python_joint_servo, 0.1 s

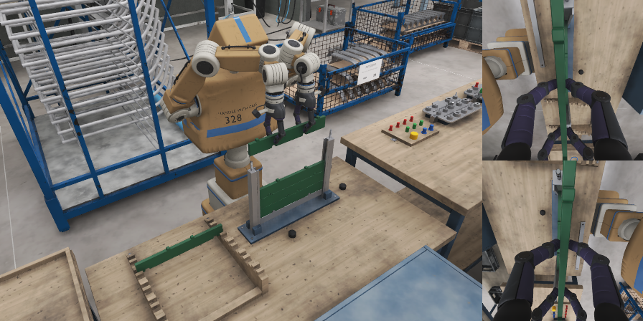R joints 148 -11 -128 68 -69 68 -17, 397 -69 1127, 0 0 -100, -100 0 0, 6, tips 0 -10 145, 0 13 146. L joints 147 -13 -128 65 -70 69 -19, 397 62 1127, 0 0 -100, 100 0 0, 6, tips 0 10 146, 0 -12 146. Torso joints 454. Base. Camera 1246 -704 1779, -71 41 -57, 53 84 -5
right.servo_j([2.581, -0.186, -2.236, 1.195, -1.197, 1.186, -0.304])
right.gripper.move(0.006)
right.move_thumb(0.000, -0.010, 0.145)
right.move_index(0.000, 0.013, 0.146)
left.servo_j([2.570, -0.232, -2.239, 1.137, -1.224, 1.207, -0.327])
left.gripper.move(0.006)
left.move_thumb(0.000, 0.010, 0.146)
left.move_index(0.000, -0.012, 0.146)
torso.move(0.454)
base.move(0.000, 0.000, 0.000)

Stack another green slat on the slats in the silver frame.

right.servo_j([2.582, -0.182, -2.235, 1.198, -1.198, 1.184, -0.305])
right.gripper.move(0.000)
right.move_thumb(0.000, 0.006, 0.137)
right.move_index(0.000, -0.011, 0.134)
left.servo_j([2.571, -0.236, -2.242, 1.134, -1.224, 1.211, -0.327])
left.gripper.move(0.000)
left.move_thumb(0.000, -0.007, 0.137)
left.move_index(0.000, 0.013, 0.134)
base.move(0.000, 0.012, 0.000)
